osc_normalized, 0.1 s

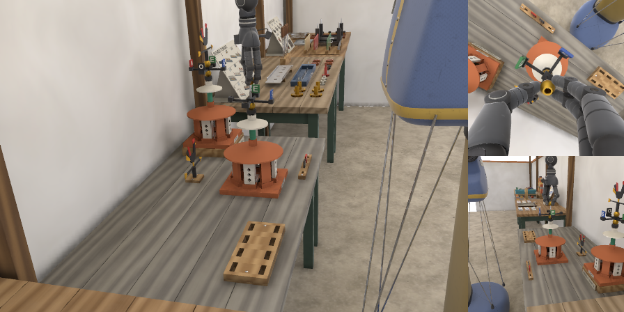R 592 -357 415, 0 0 -100, -42 91 0, 19, tips 0 -21 176, 15 20 178, -15 22 178. Base. Camera 327 1248 784, 19 -91 -38, -98 -18 -6

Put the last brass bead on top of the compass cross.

[-0.002, -0.001, -0.029, 0.000, 0.000, 0.000, 0.95, 0.000, 0.000, 0.000, 0.000, 0.000, 0.000, 0.000, 0.000, 0.000, 0.000, 0.000, 0.000]
